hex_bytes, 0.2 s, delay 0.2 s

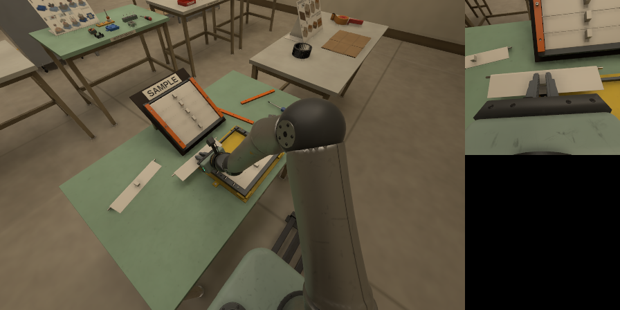R -141 642 462, -66 53 54, 63 0 77, 13. Base. Camera 712, 0 81 59, 100 0 0

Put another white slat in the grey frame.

800800800800800800FFFA3280C7FC
